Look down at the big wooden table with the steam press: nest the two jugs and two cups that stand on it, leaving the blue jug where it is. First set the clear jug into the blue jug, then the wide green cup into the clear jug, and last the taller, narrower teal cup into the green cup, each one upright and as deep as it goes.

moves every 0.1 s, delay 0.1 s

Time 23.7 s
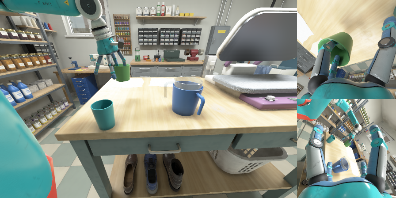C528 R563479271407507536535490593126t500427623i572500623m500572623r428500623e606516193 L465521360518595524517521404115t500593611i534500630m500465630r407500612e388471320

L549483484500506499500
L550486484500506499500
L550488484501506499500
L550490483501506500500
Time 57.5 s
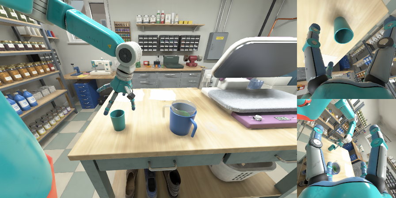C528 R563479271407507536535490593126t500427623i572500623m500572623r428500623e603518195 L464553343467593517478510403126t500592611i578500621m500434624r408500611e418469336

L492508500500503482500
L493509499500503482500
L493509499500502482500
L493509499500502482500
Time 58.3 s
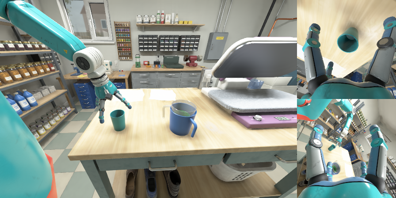C528 R563479271407507536535490593126t500427623i572500623m500572623r428500623e603518195 L459561343520596519478523405126t500592611i578500621m500434624r408500611e394463323

L498503499
hold
hold
hold
Li494500501m500510501
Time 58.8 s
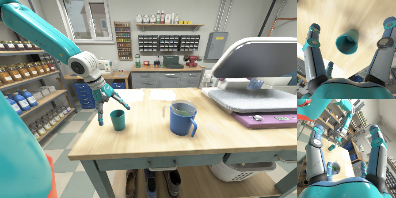C528 R563479271407507536535490593126t500427623i572500623m500572623r428500623e603518195 L458563343525595518478523405126t500592611i578500621m500434624r408500611e393463322

Li485500505m500519503
Li482500506m500516503
Li482500505m500518501
Li481500503m500518499
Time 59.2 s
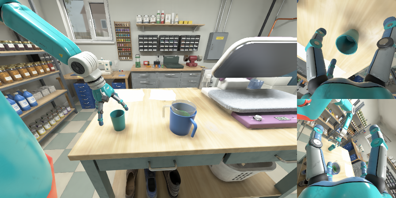C528 R563479271407507536535490593126t500427623i572500623m500572623r428500623e603518195 L458563343525595518478523405126t500592611i564500625m500450626r408500611e393463322

Li481500502m500518499
Li483500501m500518497
Li485500501m500517496
Li486500500m500517495
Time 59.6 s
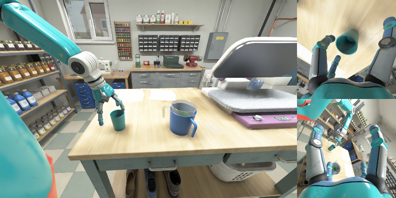C528 R563479271407507536535490593126t500427623i572500623m500572623r428500623e603518195 L458563343525595518478523405108t500592611i543500628m500471625r408500611e393463322

Li486500500m500516494
Li486500499m500516493
Li487500498m500515491
Li486500498m500514491
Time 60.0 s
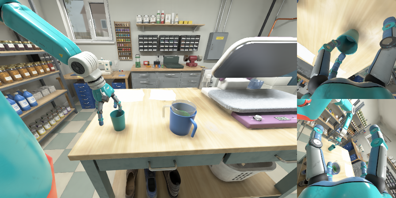C528 R563479271407507536535490593126t500427623i572500623m500572623r428500623e603518195 L458563343525595518478523405088t500592611i527500628m500490618r408500611e393463322

Li487500497m500513490
Lt500501500i487500497m500512489
Li490500497m500511488
Lt500502499m500510488
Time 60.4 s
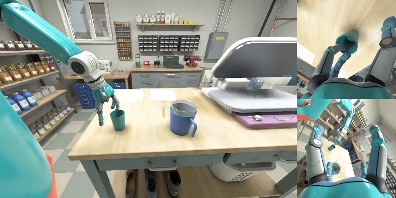C528 R563479271407507536535490593126t500427623i572500623m500572623r428500623e603518195 L458563343525595518478523405074t500593611i512500625m500506605r408500611e393463322

Lt500502499i506500500m500500504
Lt500502499i508500500m500488512
Li511500502m500488511
Lt500499501i518500505m500487511
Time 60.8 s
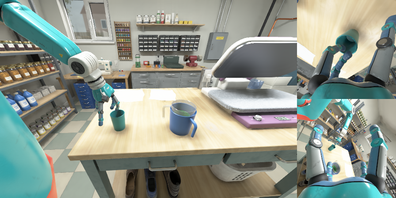C528 R563479271407507536535490593126t500427623i572500623m500572623r428500623e603518195 L458563343525595518478523405077t500595609i514500624m500505608r408500611e393463322

Li518500505m500486510
Li518500503m500485509
Lt500499500i519500502m500484508
Li519500501m500484507
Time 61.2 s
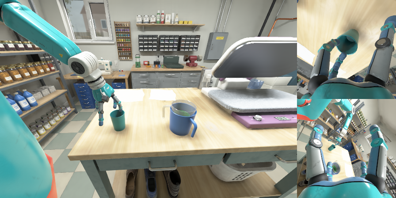C528 R563479271407507536535490593126t500427623i572500623m500572623r428500623e603518195 L458563343525595518478523405092t500594610i534500629m500489619r408500611e393463322

Li519500499m500483505
Li516500497m500482504
Li514500497m500482503
Li514500496m500482502
